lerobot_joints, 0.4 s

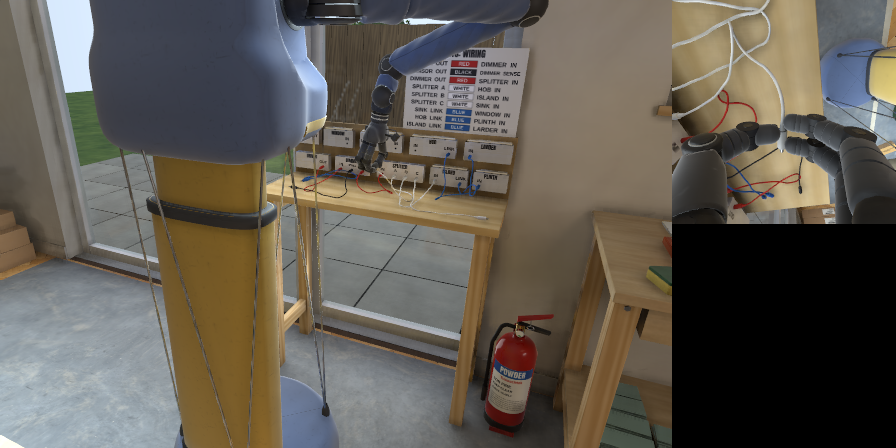R joints 94 48 -122 130 -57 -16 3, 530 -197 969, 3 13 -99, -95 31 1, 4, tips 0 -16 159, 15 8 161, -15 12 160. Torso joints 888. Camera -963 -661 1377, 86 34 -37, 38 -93 1
{"j1.pos": 93.6, "j2.pos": 47.8, "j3.pos": -121.6, "j4.pos": 129.8, "j5.pos": -57.4, "j6.pos": -16.4, "j7.pos": 3.5, "grip.pos": 2, "thumb_x.pos": 0.0, "thumb_y.pos": -16.0, "thumb_z.pos": 158.7, "index_x.pos": 15.2, "index_y.pos": 8.2, "index_z.pos": 160.6, "middle_x.pos": -15.2, "middle_y.pos": 11.8, "middle_z.pos": 160.2, "t1.pos": 887.9}

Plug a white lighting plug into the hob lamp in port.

{"j1.pos": 97.1, "j2.pos": 54.0, "j3.pos": -120.3, "j4.pos": 128.2, "j5.pos": -60.0, "j6.pos": -15.3, "j7.pos": 25.5, "grip.pos": 0, "thumb_x.pos": 0.0, "thumb_y.pos": -12.6, "thumb_z.pos": 157.1, "index_x.pos": 15.2, "index_y.pos": 5.5, "index_z.pos": 159.1, "middle_x.pos": -15.2, "middle_y.pos": 8.7, "middle_z.pos": 158.6, "t1.pos": 887.0}
